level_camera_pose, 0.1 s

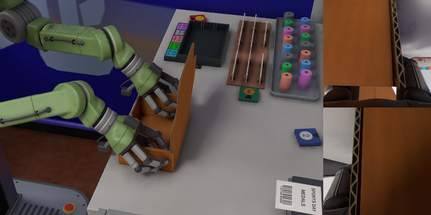R -4 774 748, 79 59 -18, 23 -1 97, 4, tips 19 -14 142, 18 5 139, -18 5 143, -18 -14 143. L 38 768 943, 72 67 -18, 24 0 97, 19, tips 18 16 143, 18 -19 144, -18 -9 145, -18 17 144. Base. Camera 805, 0 63 77, 100 1 0
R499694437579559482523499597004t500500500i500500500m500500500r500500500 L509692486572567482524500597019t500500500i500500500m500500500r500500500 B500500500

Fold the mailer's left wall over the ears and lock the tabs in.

R499695436581556481524499597000t500516492i500485492m500465473r500532481 L510693486573567483523500597000t500482491i500532482m500538472r500465479
